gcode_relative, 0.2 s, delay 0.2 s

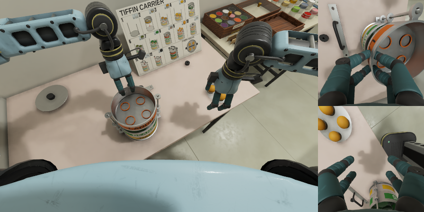R 363 -199 160, 0 0 -100, -100 8 0, 65, tips 19 -41 131, 19 41 131, -19 41 131, -19 -41 131. L 387 115 173, -22 -9 -97, -89 -39 24, 0, tips 18 5 131, 19 -6 130, -19 -6 130, -19 6 131. Base. Head 0 63. Camera 117 0 576, 45 0 -89, 0 -100 0

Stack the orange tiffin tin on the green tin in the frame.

T1 G91 G1 X0.0 Y0.0 Z0.0 A0.0 B0.0 C0.0 S66.0
T2 G91 G1 X0.1 Y0.4 Z-12.6
